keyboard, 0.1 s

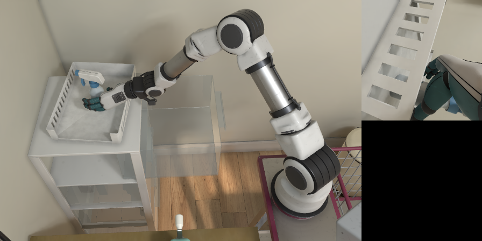R -323 981 888, -70 41 58, -64 -1 -77, 88, tips 15 -5 124, 21 98 126, 4 99 126, -13 99 121. Camera 1260, -2 78 62, 100 2 0

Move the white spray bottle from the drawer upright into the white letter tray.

> d7 r4 s6
